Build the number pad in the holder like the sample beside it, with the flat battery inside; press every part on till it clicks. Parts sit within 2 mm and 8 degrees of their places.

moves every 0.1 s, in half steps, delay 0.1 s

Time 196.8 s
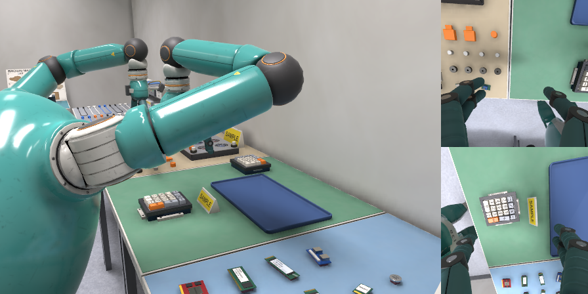C515 R477560478500600501596500529126t500425645i512574646m488573646e528514424 L439559548500600500540500408098t500558645i512443646m488443647e367515563

hold
hold
hold
hold
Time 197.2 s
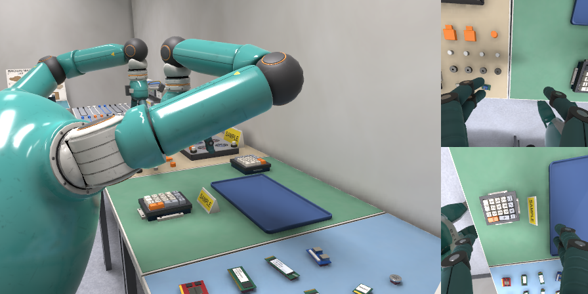C515 R477560478500600500596500529126t500424645i512574646m488574646e528514424 L439559548500600500540500408098t500558645i512443646m488443647e367515563

hold
hold
hold
hold
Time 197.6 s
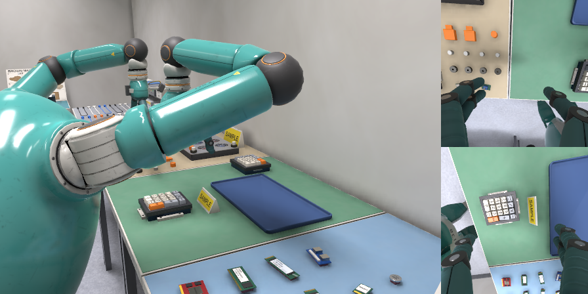C515 R477560478500600500596500529126t500424645i512574646m488574646e528514425 L439559548500600500540500408098t500558645i512443646m488443647e367515563

hold
hold
hold
hold
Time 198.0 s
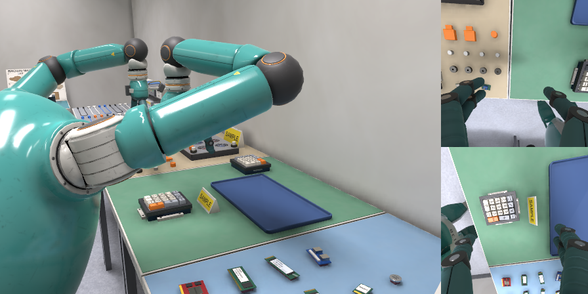C515 R477560478500600500596500529126t500424645i512574646m488574646e528514425 L439559548500600500540500408098t500558645i512443646m488443647e367515563

done
